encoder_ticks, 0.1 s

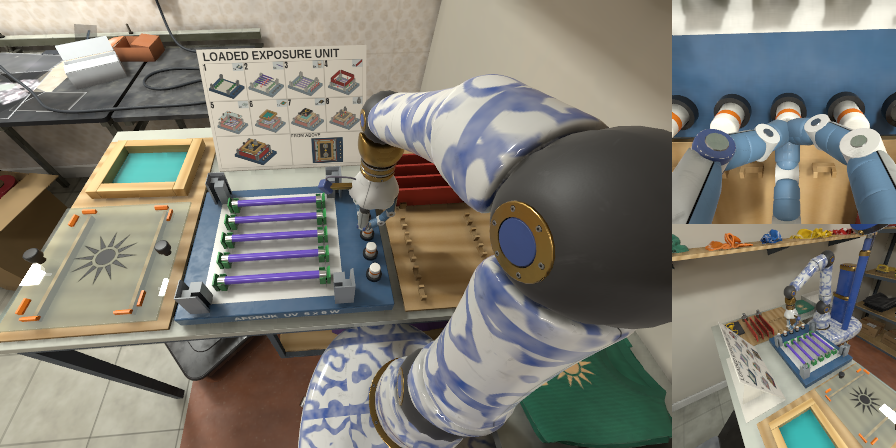R joints 11 -1 18 121 2 61 38, 380 44 81, -2 2 -100, 85 -53 -2, 0, tips 0 -2 144, 6 6 144, -5 6 144. Torso joints 364. Base. Head -5 53. Camera 12 145 580, 60 -5 -80, -9 -100 0
2174,2035,2251,3424,2066,2744,2483,0,0,-2,144,6,6,144,-5,6,144,364,0,0,2048,1992,2652

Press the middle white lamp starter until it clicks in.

2173,2047,2250,3398,2063,2759,2485,37,0,24,125,-24,-13,115,25,-14,115,363,0,0,2048,1991,2651
